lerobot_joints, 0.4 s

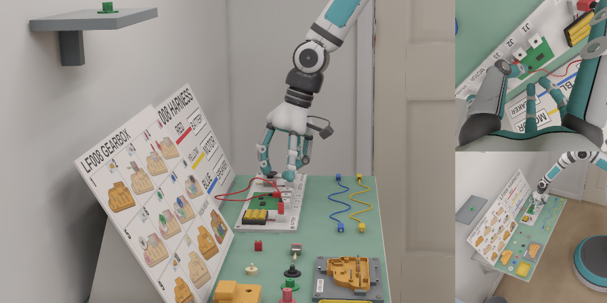R joints 11 56 90 16 16 -7, 707 -103 78, 33 1 -94, 90 -32 31, 29, tips 0 -23 147, 112 -37 129, 13 18 147, -14 18 147, -113 -37 129. Torso joints 778. Camera 1033 1455 521, -14 -96 -24, -99 15 -4
{"j1.pos": 10.8, "j2.pos": 56.0, "j3.pos": 89.9, "j4.pos": 15.7, "j5.pos": 15.9, "j6.pos": -6.7, "grip.pos": 19, "thumb_x.pos": 0.0, "thumb_y.pos": -22.7, "thumb_z.pos": 146.8, "index_x.pos": 112.5, "index_y.pos": -36.8, "index_z.pos": 129.3, "middle_x.pos": 13.3, "middle_y.pos": 18.2, "middle_z.pos": 146.5, "ring_x.pos": -13.6, "ring_y.pos": 18.3, "ring_z.pos": 147.0, "little_x.pos": -113.2, "little_y.pos": -36.9, "little_z.pos": 128.8, "t1.pos": 777.9}

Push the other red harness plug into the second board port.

{"j1.pos": 10.8, "j2.pos": 66.0, "j3.pos": 66.6, "j4.pos": 3.7, "j5.pos": 43.2, "j6.pos": 4.1, "grip.pos": 19, "thumb_x.pos": 0.0, "thumb_y.pos": -22.6, "thumb_z.pos": 146.9, "index_x.pos": 111.9, "index_y.pos": -36.3, "index_z.pos": 129.9, "middle_x.pos": 13.1, "middle_y.pos": 18.3, "middle_z.pos": 146.7, "ring_x.pos": -13.9, "ring_y.pos": 18.5, "ring_z.pos": 147.1, "little_x.pos": -113.2, "little_y.pos": -36.3, "little_z.pos": 128.8, "t1.pos": 777.9}
